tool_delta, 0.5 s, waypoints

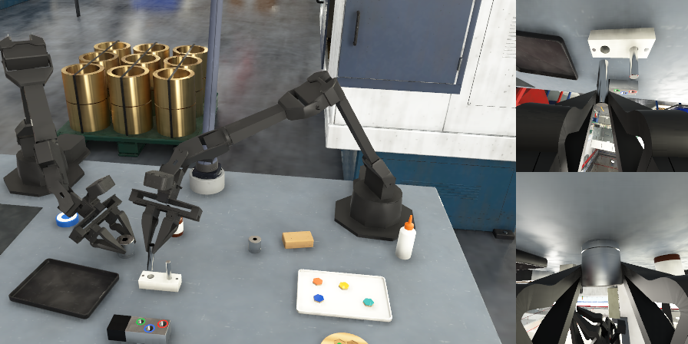R -278 695 919, 78 56 -28, 34 0 94, 39. L -198 624 817, -26 70 -67, 96 10 -27, 12. Camera 724, 1 48 88, 100 -3 0

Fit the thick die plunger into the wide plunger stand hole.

R500500500500500500490 L510498505498501502490
